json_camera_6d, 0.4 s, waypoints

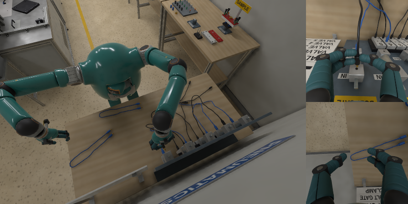R -524 216 778, -2 48 88, 92 -34 21, 50, tips 0 -34 146, 12 33 147, -12 33 147. L 44 207 678, 5 60 80, 92 -34 20, 6, tips 0 13 129, 12 -8 130, -12 -11 131. Base. Camera 974, 2 -47 -88
{"right": {"position": [-0.524, 0.216, 0.778], "rotation": [-0.399, -0.810, 0.429, 0.917, -0.343, 0.206], "gripper": 0.050, "thumb": [0.000, -0.034, 0.146], "index": [0.012, 0.033, 0.147], "middle": [-0.012, 0.033, 0.147]}, "left": {"position": [0.044, 0.207, 0.678], "rotation": [-0.392, -0.724, 0.568, 0.919, -0.339, 0.201], "gripper": 0.006, "thumb": [0.000, 0.013, 0.129], "index": [0.012, -0.008, 0.130], "middle": [-0.012, -0.011, 0.131]}, "base": [0.000, 0.000, 0.000]}

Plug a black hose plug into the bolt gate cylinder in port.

{"right": {"position": [-0.524, 0.216, 0.778], "rotation": [-0.399, -0.810, 0.429, 0.917, -0.343, 0.206], "gripper": 0.050, "thumb": [0.000, -0.034, 0.146], "index": [0.012, 0.033, 0.147], "middle": [-0.012, 0.033, 0.147]}, "left": {"position": [0.045, 0.212, 0.673], "rotation": [-0.377, -0.741, 0.556, 0.925, -0.324, 0.196], "gripper": 0.000, "thumb": [0.000, -0.001, 0.120], "index": [0.012, 0.002, 0.124], "middle": [-0.012, 0.002, 0.123]}, "base": [0.000, 0.000, 0.000]}
